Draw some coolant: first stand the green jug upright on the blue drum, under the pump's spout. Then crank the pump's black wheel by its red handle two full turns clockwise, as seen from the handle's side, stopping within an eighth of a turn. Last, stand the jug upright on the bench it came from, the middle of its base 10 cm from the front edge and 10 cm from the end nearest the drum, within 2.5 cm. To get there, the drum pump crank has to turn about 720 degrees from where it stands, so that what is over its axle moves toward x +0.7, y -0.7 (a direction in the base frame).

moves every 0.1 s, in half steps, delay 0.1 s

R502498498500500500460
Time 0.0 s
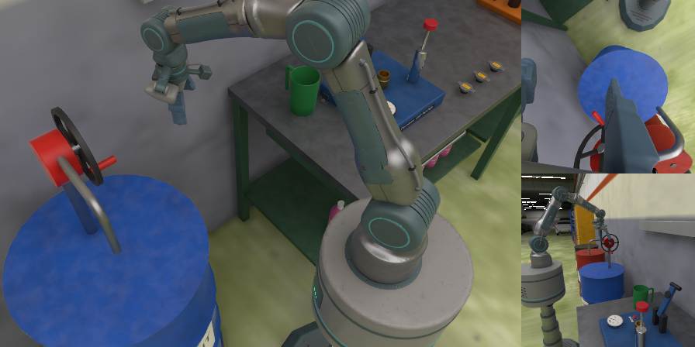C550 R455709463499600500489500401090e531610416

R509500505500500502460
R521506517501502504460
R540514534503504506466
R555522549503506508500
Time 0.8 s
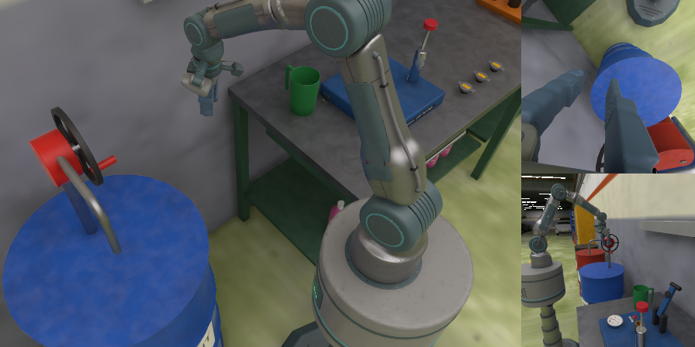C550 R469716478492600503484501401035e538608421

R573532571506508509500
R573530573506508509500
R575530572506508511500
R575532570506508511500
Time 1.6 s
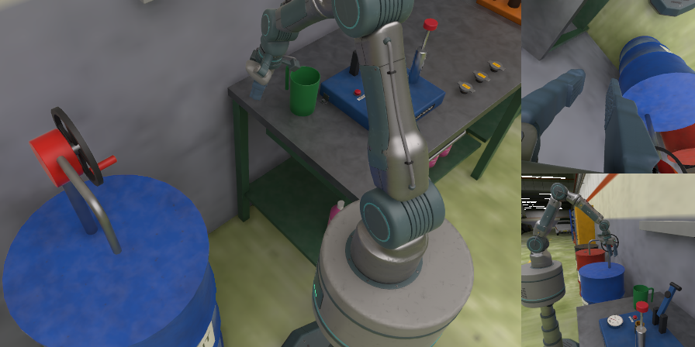C550 R502731512476596511471504404035e550610436

R575530572506510511500
R573530571506510511500
R573530573506508511500
R575530572504508510500
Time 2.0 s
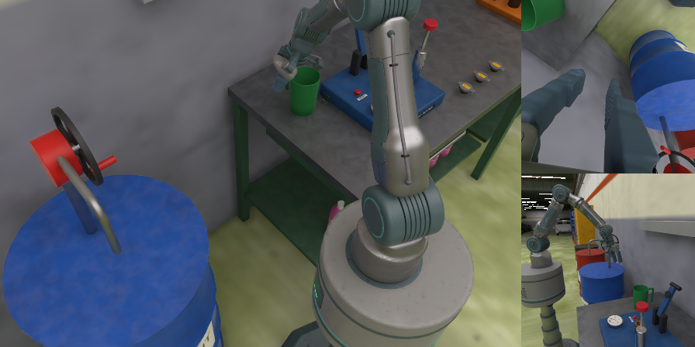C550 R518739528469594516465504407035e557615446

R575530572504508510500
R575532570506508511500
R573534571506508511500
R571536573506510511500
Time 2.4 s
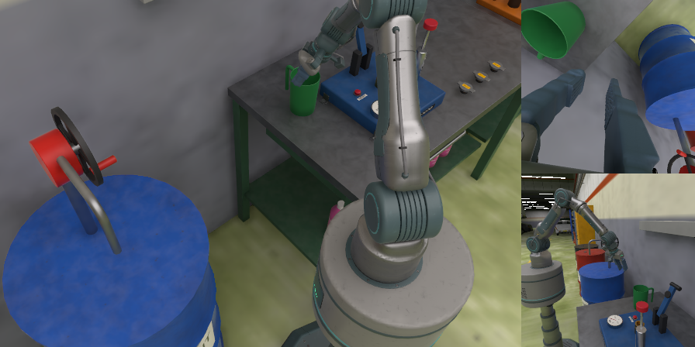C550 R532745542463591520460504408035e565623458

R558540569506508509500
R545546563505506507500
R524544545505506505500
R504536526
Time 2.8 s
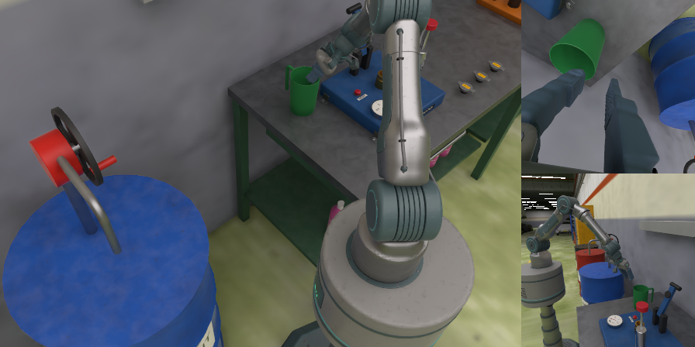C550 R545755558458587525455503411035e573635469

R493520509
R494506501
hold
hold
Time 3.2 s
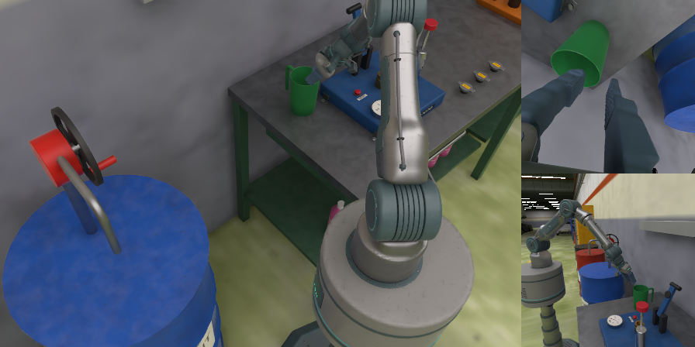C550 R544760561457587526454504411035e573640473

hold
R502498498
hold
R503496495
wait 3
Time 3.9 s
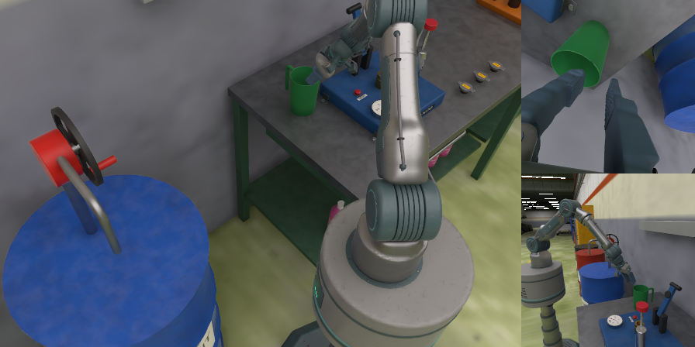C550 R544760561458587526454504412035e573639473

R496510501
R489524508
R482538513
R479546518
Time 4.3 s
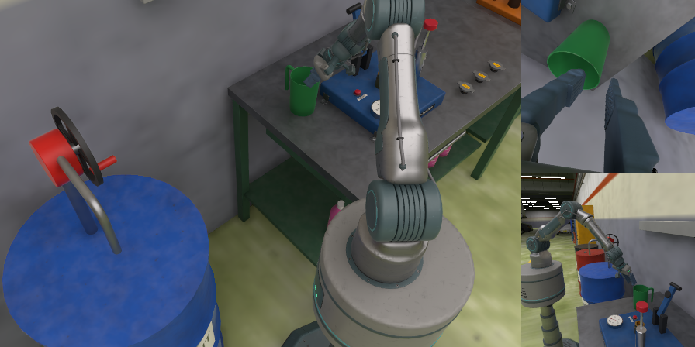C550 R543763562458587526454504411035e572642474

R477552518
R477552520
R483542517
R488530514
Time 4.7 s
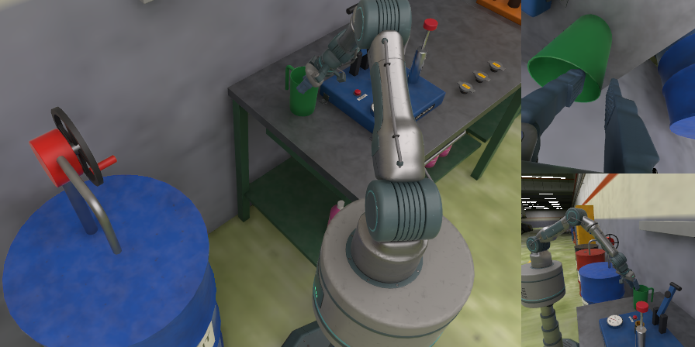C550 R538775567458587526454504411035e569652480

R494522511
R495516509
R499508504
hold
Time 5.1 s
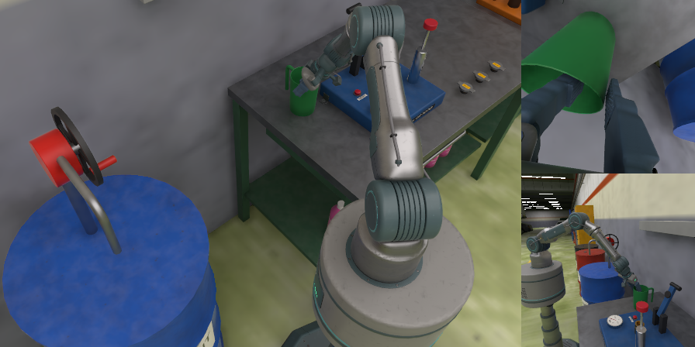C550 R536780570458587526454504411035e568658483

hold
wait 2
R502498498500500500465
hold
hold
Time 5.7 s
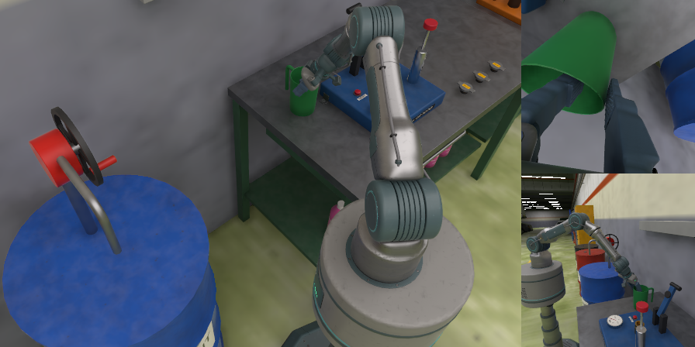C550 R536780570458587526454504412035e568658483

hold
hold
hold
hold
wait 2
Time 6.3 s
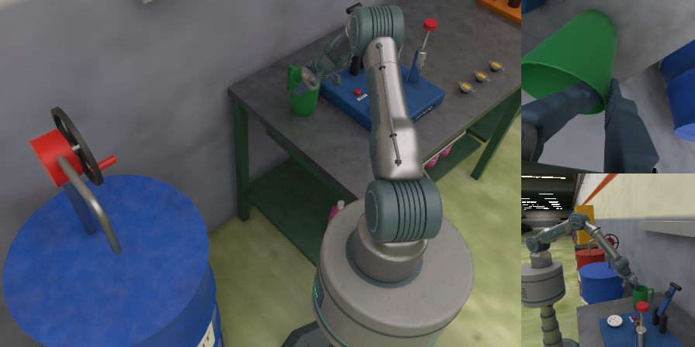C550 R536780570458587526454504412005e568659483

hold
R504494497
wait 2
R502496498
hold
R501494496
R498478490
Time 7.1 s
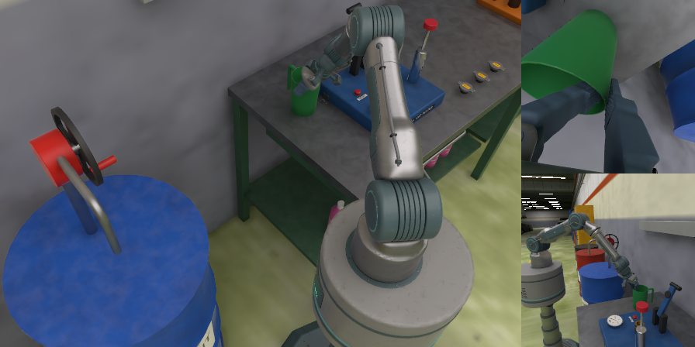C550 R536780570458587526454504412005e568658483

R493460481500498502500
R481446461500494500500
R469448438500488500500
R455462416500480500500
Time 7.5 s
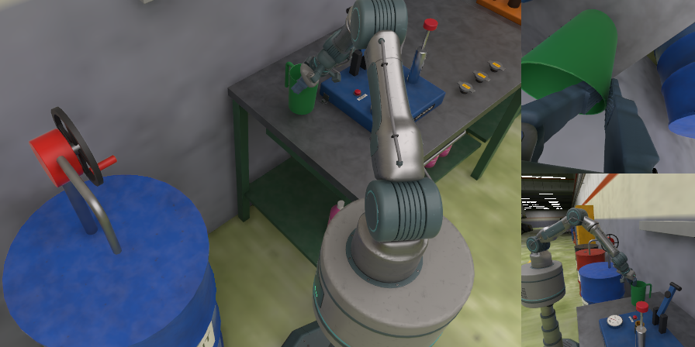C550 R533772564457587525456504410005e567652480

R449484401500474500500
R446496396498474500500
R445496394498472502500
R447496393498472502500
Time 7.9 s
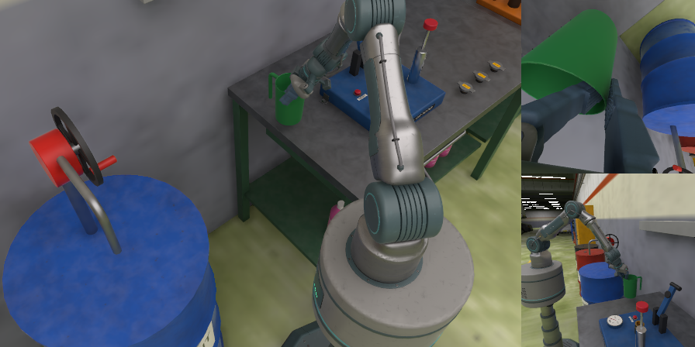C550 R522769544453587517472504404005e562641473

R447496393500472500500
R445496394500472500500
R445496394500472500500
R447496393498472502500
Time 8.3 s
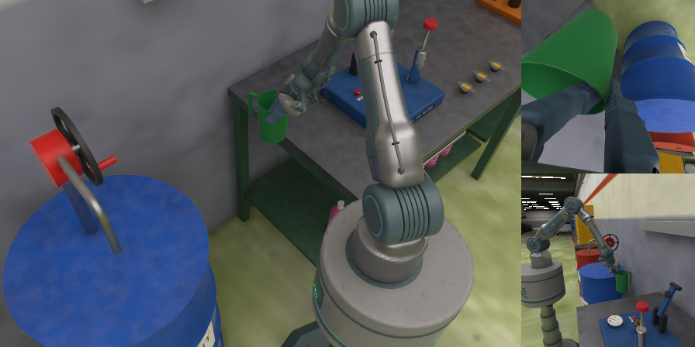C550 R510769522451587508492504400005e556634467

R447496393498472502500
R448496395498472500500
R448498395500474500500
R447496393500474500500
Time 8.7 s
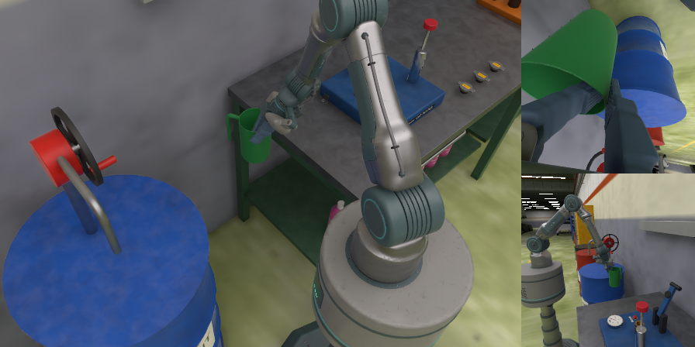C550 R498769500450587497512504401005e548630460

R447496393500472502500
R448496395498472502500
R448498395498472500500
R448496395500472500500
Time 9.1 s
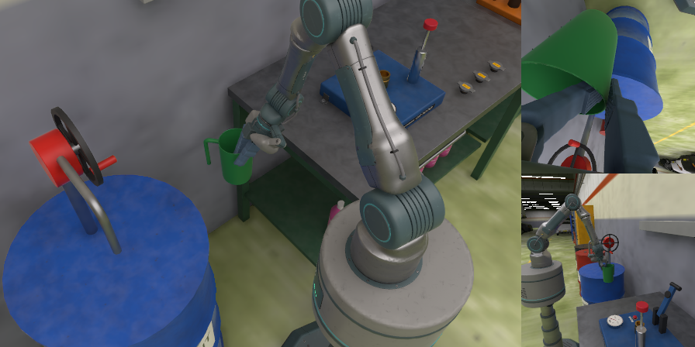C550 R486769478452587487531504405005e539626453

R448494395500472502500
R450496395500474502500
R450496395498474500500
R448498395498474500500
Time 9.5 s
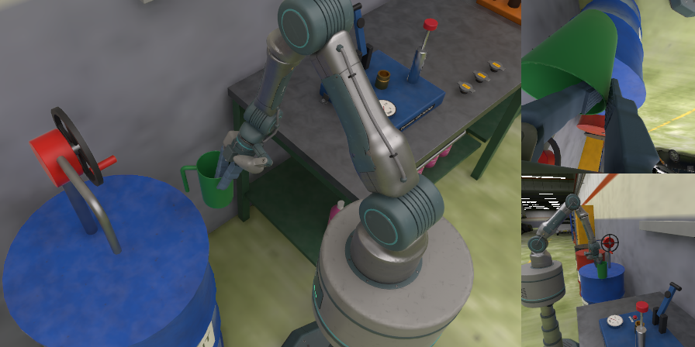C550 R476769459455587480547504412005e529625444

R446498398500474502500
R444500400500476502500
R442500400498480502500
R439504403498482500500
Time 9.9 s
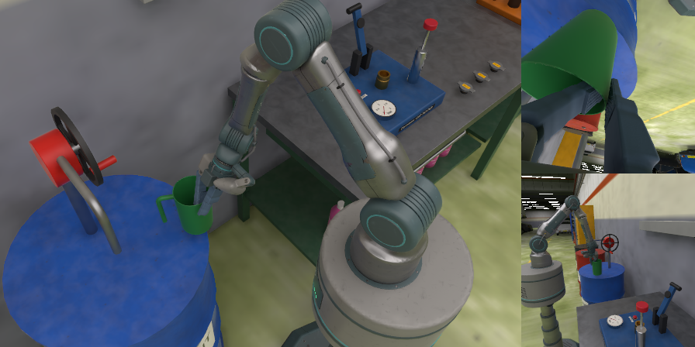C550 R462769435460587471564504424005e518625433

R438506407500486502500
R437508415500490502500
R441508427
R454508447
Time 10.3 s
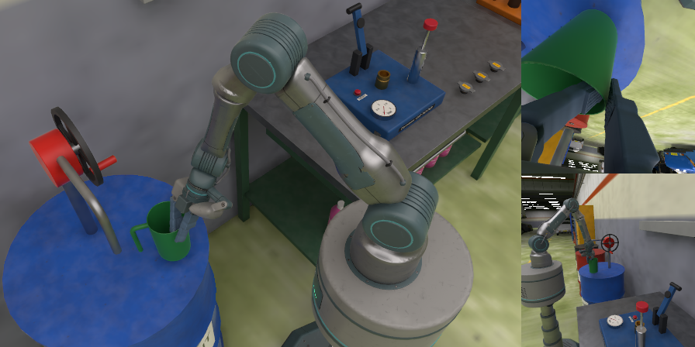C550 R449771416463587467571504430005e508627422

R468504465500500502500
R485502482
R497498494
hold
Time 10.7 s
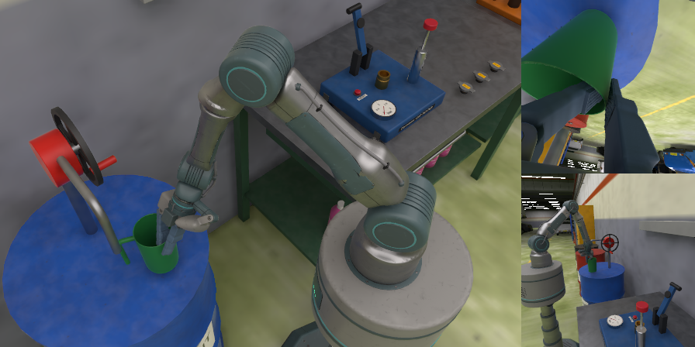C550 R443773409463587467572504430005e503630417

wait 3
R502498500
hold
R502498500
hold
hold
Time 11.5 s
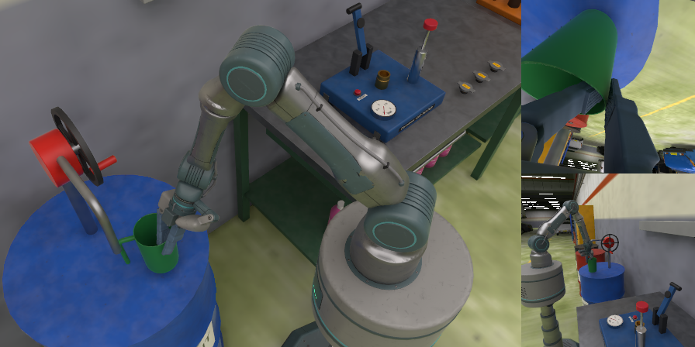C550 R443773409463587467571504430005e503630417

R490502490
R476508478
R461514462
R453514453
R450510448
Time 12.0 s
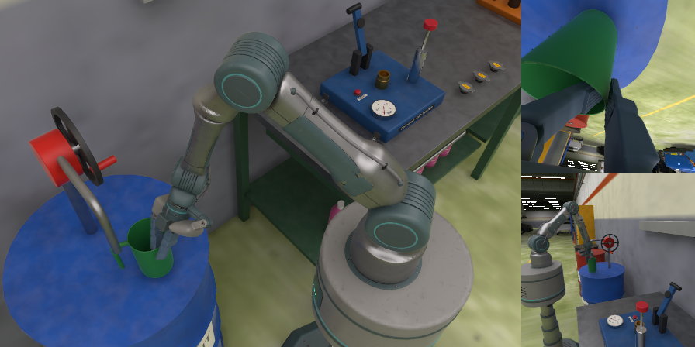C550 R439774407463587467572504430005e500633414

R450504448
R458504454
R468508465
R482514479
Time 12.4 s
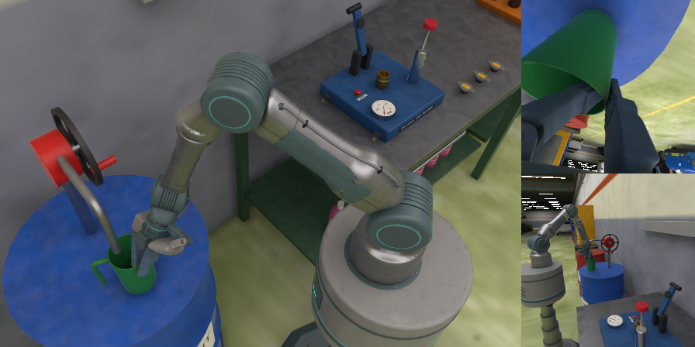C550 R427777395463587467572504430005e495637407

R492516491
R500510498
hold
hold
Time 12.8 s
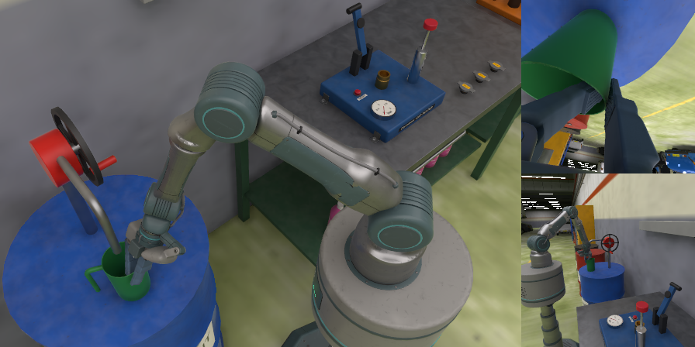C550 R424780392463587467571504430005e492640405

R504502497498500500516
R506502497
hold
hold
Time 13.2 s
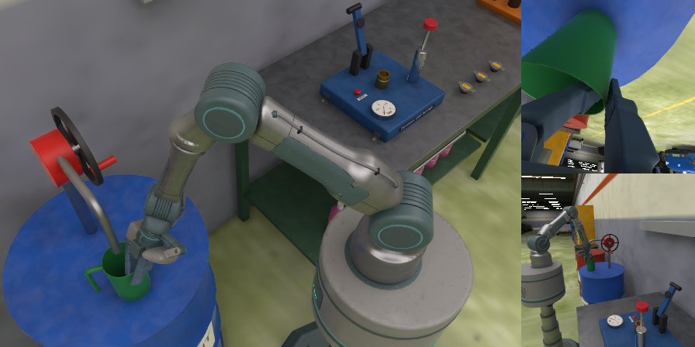C550 R424780392463587467571504430007e492640405

R502496500500500500500
hold
hold
hold
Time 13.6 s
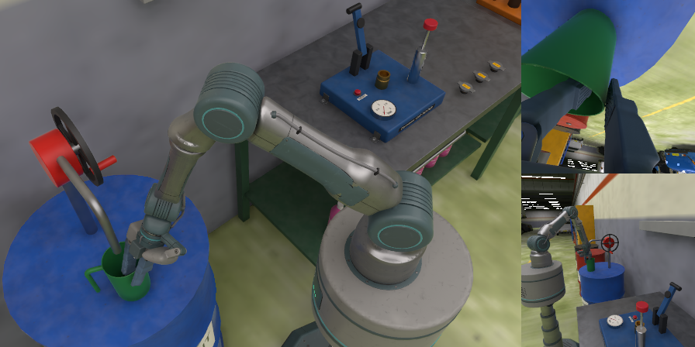C550 R425781392463587467572504430022e492640405

R511482504
R522466508
R529448515
R532436523
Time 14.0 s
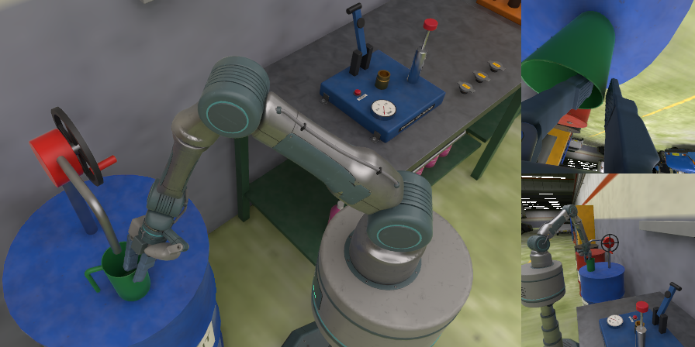C550 R427776393463587467571504430022e494637405

R526434546504500499500
R518442570508500499500
R499464589510500498500
R485486600514500498500
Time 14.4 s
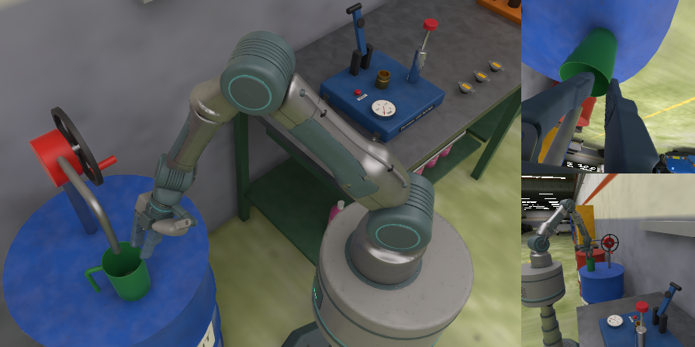C550 R431764405462588470571506430022e503627409

R477504605516500499500
R475506606518502499500
R477504605518502499500
R477502605518502499500
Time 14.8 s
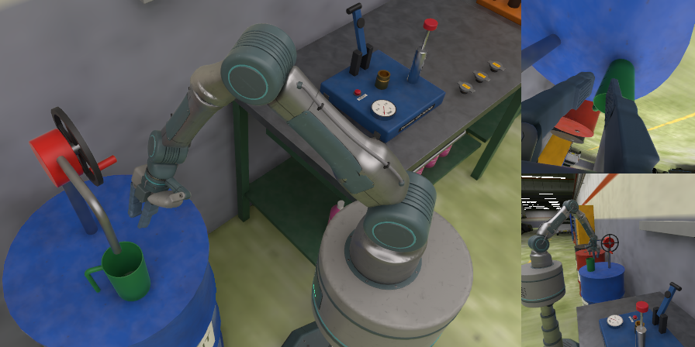C550 R426764427464591480571513431022e504629417

R475502606518502499500
R475504606518502499500
R475504604518502501500
R475504604516502501500
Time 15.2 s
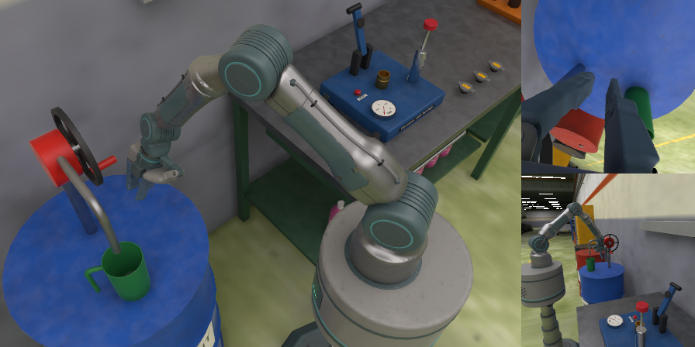C550 R421765450464593491571521432022e503635425

R473504602518502499500
R467508595518502499500
R455516567516502499500
R445524536512502500500
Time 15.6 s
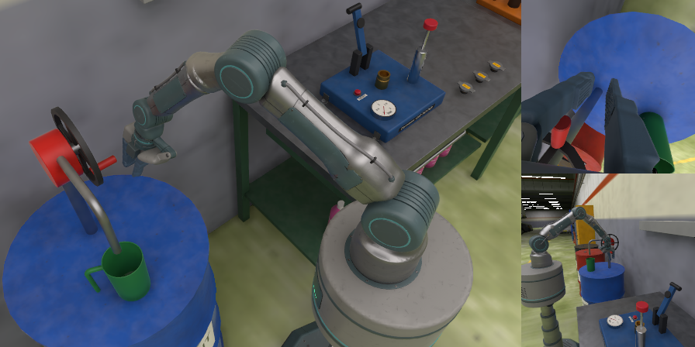C550 R414767472465594502570528434022e500643432

R452522504
R469514485504500501500
R487504482
hold
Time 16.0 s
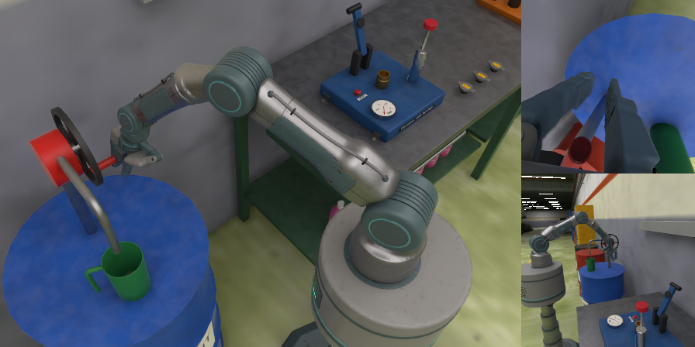C550 R405772473465594507570530435022e494652433

hold
R502498498
hold
hold
R503496495
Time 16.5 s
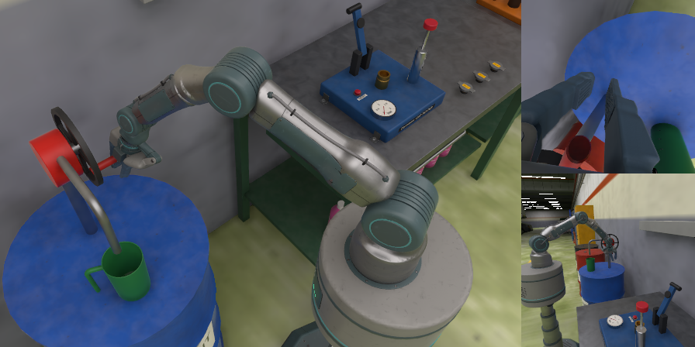C550 R405772473465593507570531435022e494652432

R503496495
hold
hold
R492498489500500500478
R481502481
